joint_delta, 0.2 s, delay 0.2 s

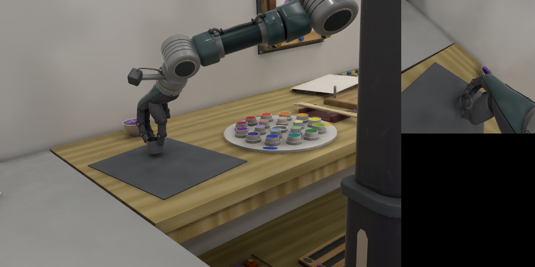R joints 42 8 -87 79 7 -62 72, 484 148 46, 0 1 -100, 96 26 0, 30, tips 15 26 124, 24 70 125, 6 70 125, -10 40 64, -21 40 58. Torso joints 871. Base. Camera -471 439 372, 87 -37 -31, -41 -91 -7

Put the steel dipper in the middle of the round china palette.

R509584523639510404538485t502520494i498488497m501489497r500500495l500500497
